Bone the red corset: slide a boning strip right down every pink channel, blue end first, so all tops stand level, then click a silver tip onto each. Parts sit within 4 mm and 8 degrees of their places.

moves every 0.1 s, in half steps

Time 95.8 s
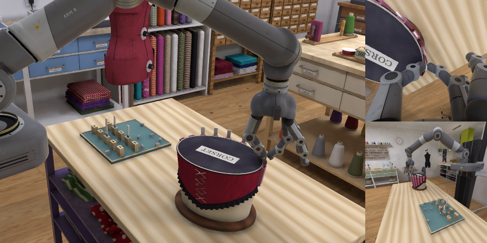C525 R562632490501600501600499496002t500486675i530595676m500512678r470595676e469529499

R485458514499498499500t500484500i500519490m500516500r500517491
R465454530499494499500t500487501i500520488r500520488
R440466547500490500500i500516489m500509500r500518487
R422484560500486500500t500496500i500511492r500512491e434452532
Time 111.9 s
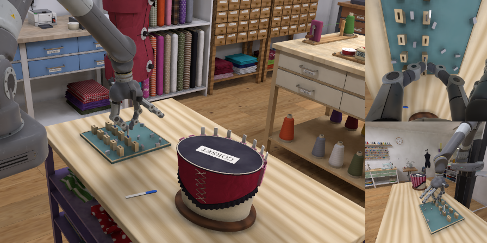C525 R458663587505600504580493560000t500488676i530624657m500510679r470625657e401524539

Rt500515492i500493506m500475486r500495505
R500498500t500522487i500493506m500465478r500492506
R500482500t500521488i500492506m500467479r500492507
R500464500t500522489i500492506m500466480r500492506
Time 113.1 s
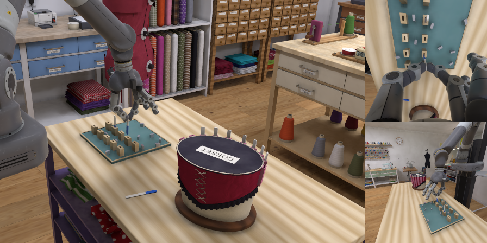C525 R458653587505600504580493560000t500489675i530597675m500508678r470599674e399519535

R512478489500504500500i500497501r500495502e495490491
R526464473500508500500e504478480
R544452456500514500500e514470474
R557448444499520501500e519468471
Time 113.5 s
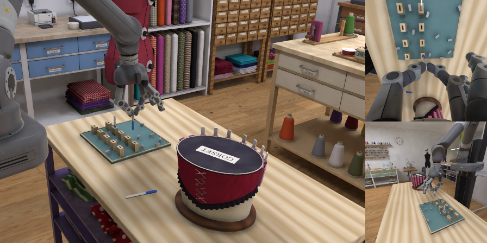C525 R465644580506600504585493553000t500489675i530595676m500508678r470595676e399514531

R562446437499522501500e521470472
R565448434499522501500e521474472
R566448436499520501500e524476473
R565450434499520501500e525478474
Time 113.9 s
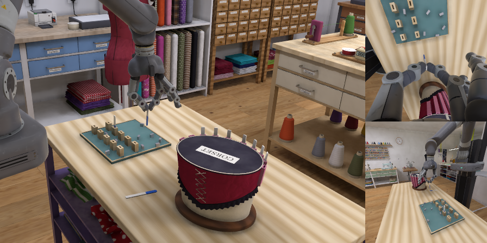C525 R479633565505600503592494538000t500489675i530595676m500508678r470595676e404508524

R565450434499520501500e525480474
R564450437499518501500e525484477
R566450436499518501500e526486478
R567450434499520501500e528488480
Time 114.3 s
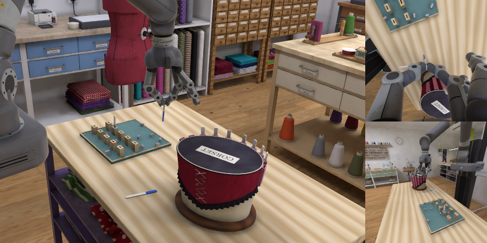C525 R491623553505600502596495526000t500489675i530595676m500508678r470595676e410504518

R566454433499520501500e530492483
R567458434499520501500e533496486
R570462432499520501500e537500487
R572468430499518501500e541504489
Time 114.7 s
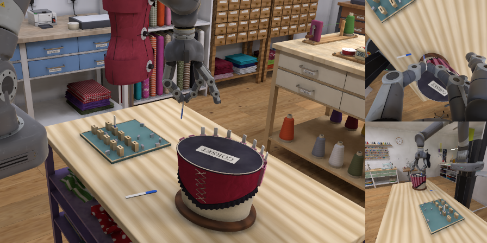C525 R508612535503600500600497509000t500489675i530595676m500508678r470595676e417502515

R572474427500518500500e546508493
R573480426500520500500
R573486426500520500500
R573492426499520501500
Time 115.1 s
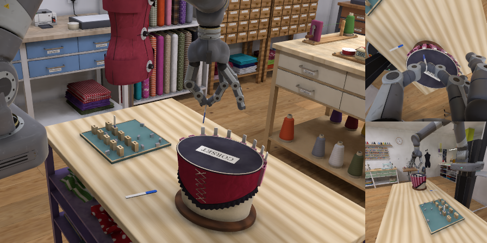C525 R524608519503600500600497494000t500489675i530595676m500508678r470595676e428505513

R573496426500520503500
R575500428501520501500
R575500425500518500500e566532488
R575500425500518500500e566534485
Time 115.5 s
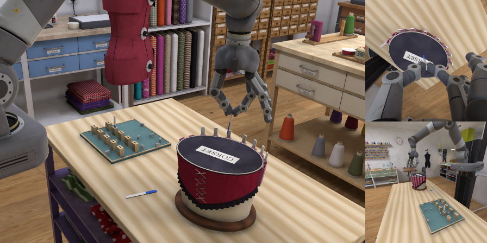C525 R540608502501600499598499480000t500489675i530595676m500508678r470595676e443511510

R573502426501520499500e569536480
R573508426501524499500
R572514427500526500500
R563526436500522500500
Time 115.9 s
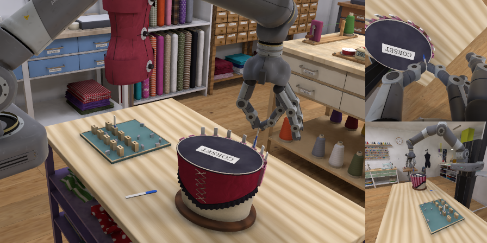C525 R556610486500600500593500462000t500489675i530595676m500508678r470595676e459520504

R551536447501518499500
R529536470501512499500
R510530490
R499516501
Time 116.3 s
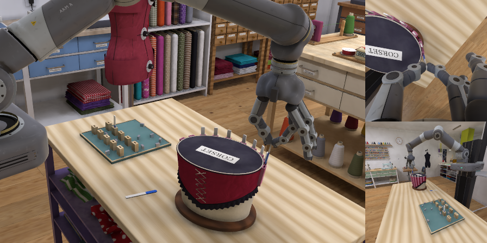C525 R562617480499600500590501456000t500489675i530595676m500508678r470595676e468528500

R499504501
hold
hold
R499500501
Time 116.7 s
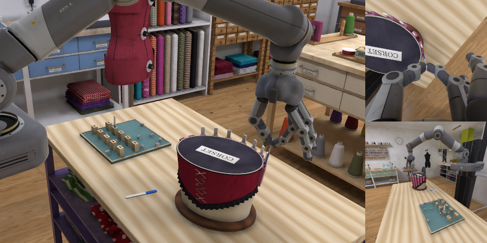C525 R562618480500600500590500456000t500489675i530595676m500508678r470595676e467527501

R499502501
R497506500499502499500
R497510500
R499508501
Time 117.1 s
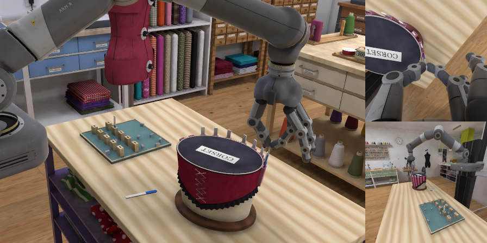C525 R561619480501600500589499455000t500489675i530595676m500508678r470595676e467527501

R499508501
R500510500
R499510501
R499508501
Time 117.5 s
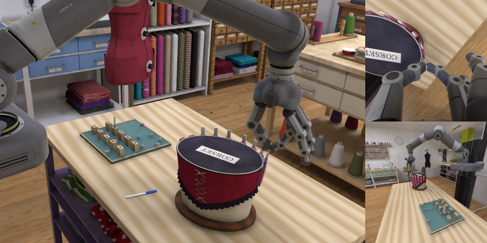C525 R561621481501600500589499455000t500489675i530595676m500508678r470595676e467528502

hold
hold
hold
R497514500
R497528500
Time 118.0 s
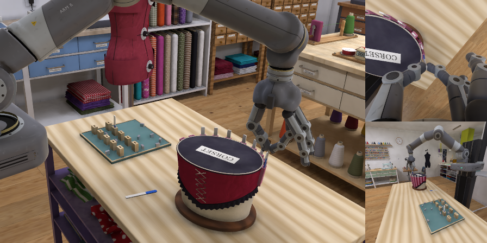C525 R561623481501600500589499455000t500489675i530595676m500508678r470595676e467528502

R497542503e505520514
R496546504
R496538504
R497522500
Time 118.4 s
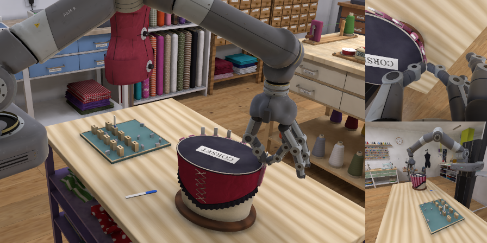C525 R560632481500600500589500455000t500489675i530595676m500508678r470595676e469532504

R499508499
R500502500
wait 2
R500500500t500516492m500473485
Rt500506498m500490496
R500498500t500499500m500501500
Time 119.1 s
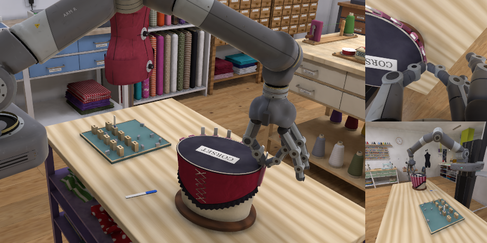C525 R560633481501600500589499455000t500489675i530595676m500509678r470595676e469533505

R500496500t500498500m500502500
R501486499t500497500m500502500
R501474501t500496499m500503499
R490460512500498500500t500487500i500514493m500513499r500514493
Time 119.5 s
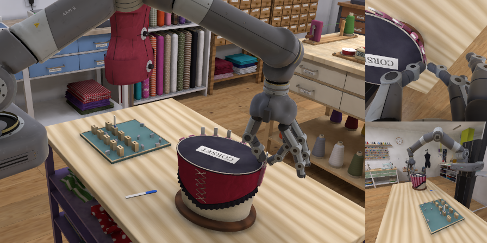C525 R560630481501600500589499455003t500486675i530595676m500512678r470595676e468531504

R473456530500494500500t500485500i500520489m500515500r500517491
R451466554499486499500t500488501i500522486r500517490
R434484570497478500500i500515489r500516489
R428494575499476501500i500510492r500513490
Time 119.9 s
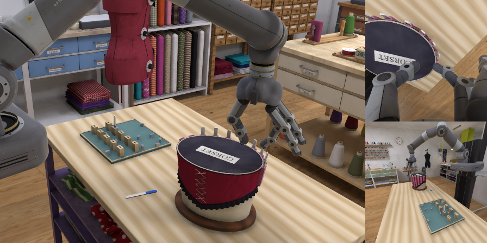C525 R551623492502600499593498465031t500472676i530618663m500526678r470615665e457522509

R428498575500478500500i500506495r500509493e432468533
R427500574500482500500i500504497r500505496
R427500577499482501500
R428500575499482501500i500501499
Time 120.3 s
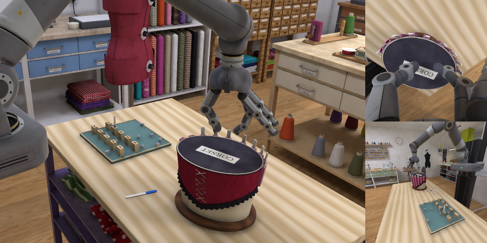C525 R535623509503600499598497479032t500471676i530625657m500527678r470625657e442515516

R430500574500482500500
R428500575500482500500
R427500577500482500500i500503497e440484518
R428504575500482500500
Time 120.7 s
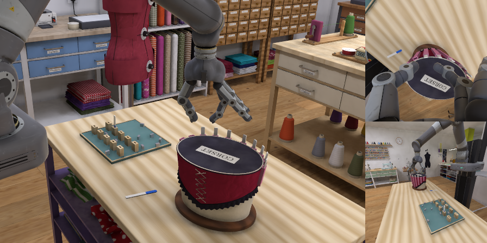C525 R519623526503600500600497493032t500471676i530622660m500527678r470624657e428510519

R430506574500484500500
R430508574500484500500
R428512575500482500500
R428516575500482500500
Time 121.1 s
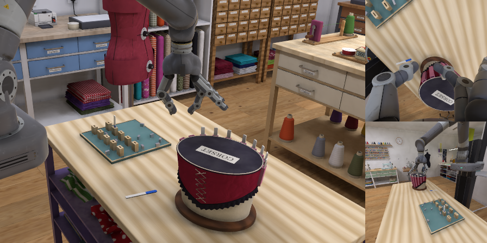C525 R503625543504600500600496506032t500471676i530622659m500527678r470624657e417507521

R430520574500482500500e457504515
R430524571500482500500e458510520
R430528571500482500500e463510519
R431528573500482500500e467512517
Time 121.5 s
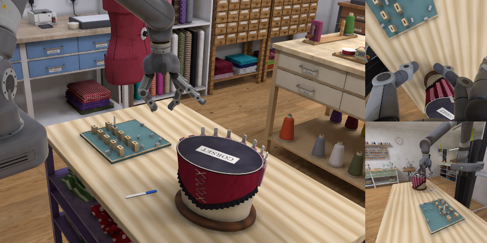C525 R488630559505600500598495520032t500471676i530622659m500527678r470624657e407509525

R434530570501482499500e468514519
R431534570501482499500e467518520
R432532571501482499500e468520522
R432532571501482501500e471522522
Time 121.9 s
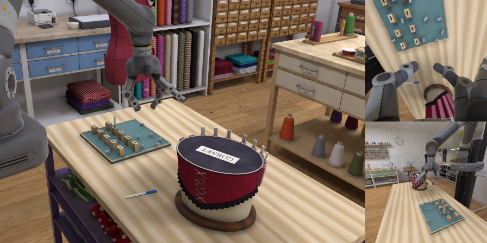C525 R473637575506600501594494534032t500471676i530622659m500527678r470624657e400513530

R432532571501482501500
R432534571501482499500
R431534570501482499500
R433534568501480499500
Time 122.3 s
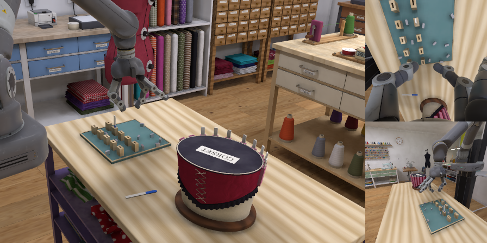C525 R460643589506600502589494545032t500471676i530622659m500527678r470624657e394519535

R434534570503478500500
R441538563503482500500e475536523
R449538553501486499500
R466532534501492499500
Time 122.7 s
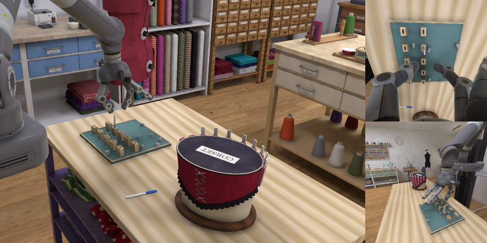C525 R445653605506600503581494558032t500471676i530622659m500527678r470624657e389527541

R484524515503496500500
R497514503
R500504500
hold
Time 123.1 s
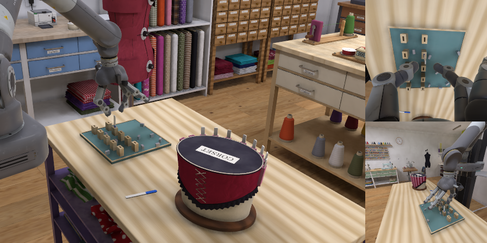C525 R443656607506600504580493560032t500471676i530622659m500527678r470624657e388530542

hold
R501506499t500505500i500502498m500496500
R500514500m500495500
R500524500t500505500m500495500
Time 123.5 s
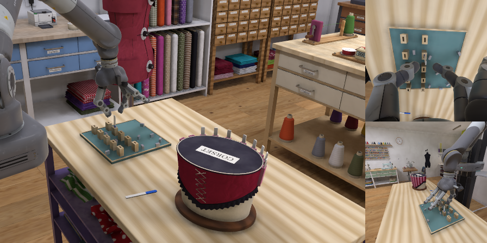C525 R443658607506600504580493559027t500474676i530622660m500524678r470624657e388530542

R500526500t500505500i500503497m500495500
R500522500t500505500m500495500
R500516500t500505500m500495500
Rt500505500m500495500
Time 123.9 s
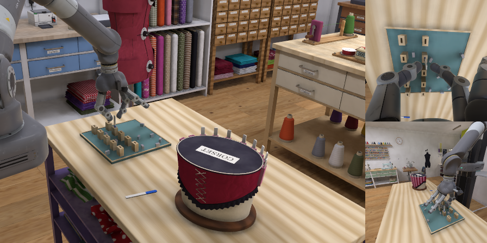C525 R443663607506600504580493559015t500480676i530621660m500518678r470624657e389533544

Rt500505500m500495500
Rt500505500m500495500
R500500500t500505500m500495500
Rt500505500m500495500
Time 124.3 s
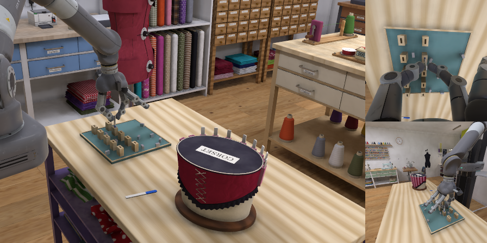C525 R443663607506600504580493559004t500485676i530621660m500513678r470624657e389533544

Rt500505500m500495500
Rt500501499m500498499
Rt500508496i500502498m500486493r500498501
Rt500516491i500498501m500474485r500495504
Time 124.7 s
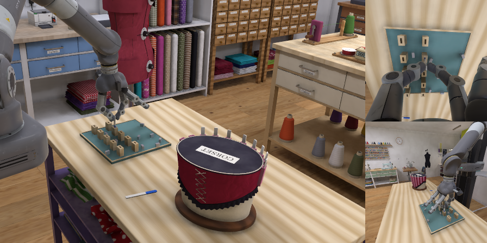C525 R443663607506600504580493559000t500488676i530620661m500510678r470623658e389533544

R501496499t500522488i500495504m500467480r500492507
R501482499i500494505m500468481r500493506
R500464500i500495503r500494504
R500456500t500520490i500496502r500495504
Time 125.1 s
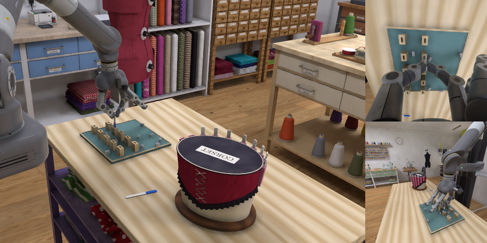C525 R443659607506600504580493560000t500489674i530612668m500509677r470611668e389531543

R500460500i500497502r500497502
R500478500i500492505
R500492500
Ri500495503r500498501
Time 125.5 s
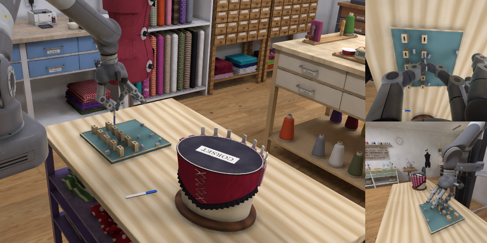C525 R443653607506600504580493559000t500489675i530604672m500509677r470608670e388528541

Ri500497501
R501498499i500498501r500497501
R504490493500502500500i500497501r500497502
R510482485500504500500i500496502r500496502
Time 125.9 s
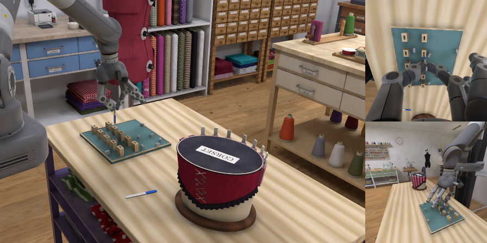C525 R444652606506600504581493559000t500489675i530600674m500509677r470604672e389527540

R519474471500510500500r500495502
R530470459501516499500i500497501r500497501
R536470450502524496500r500496502e491472478
R539470445502532496500i500498501r500495502e487476480
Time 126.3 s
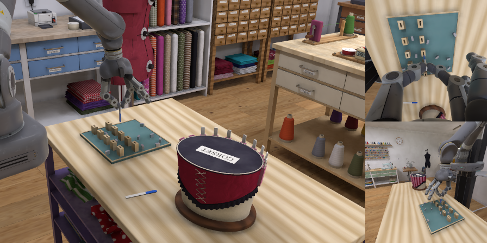C525 R450646597508600505588490546000t500489675i530596676m500509677r470599675e388521536

R543470438500534497500e492476480
R551468431500534497500e496474479
R555468424502536496500
R557468420500536494500
